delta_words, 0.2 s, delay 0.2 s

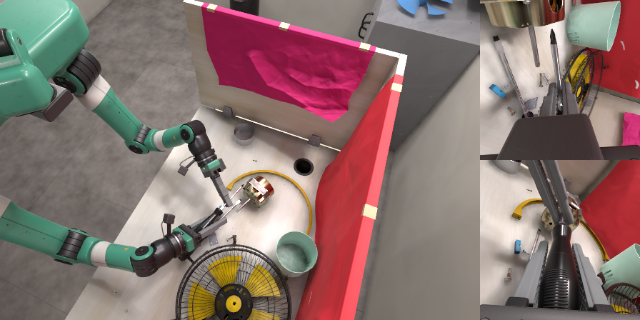R -68 881 305, 74 33 58, 66 -50 -56, 33. L -40 865 351, 43 52 -73, 41 -84 -36, 5. Base. Camera 1714, 0 86 50, 100 0 0

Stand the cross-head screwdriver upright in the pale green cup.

R right 1 tipaway 0 close 10 L left 1 tipaway 0 open 15
